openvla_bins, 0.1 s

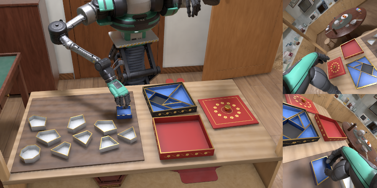R -91 54 1453, 2 82 57, 74 38 -56, 13, tips 15 33 124, 23 61 125, 6 61 125, -10 40 66, -21 39 60. L 204 -395 1383, 0 81 59, -36 -55 76, 96, tips 15 12 123, 21 -106 124, 4 -106 125, -13 -107 122, -28 -104 102. Base. Camera 965, 0 -81 -59

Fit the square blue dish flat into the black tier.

128 130 129 128 128 128 34 128 128 128 128 128 128 128 128 128 128 128 128 128 128 128 128 128 128 128 128 128 255 128 128 128 128 128 128 128 128 128 128 128 128 128 128 128 128 128 128
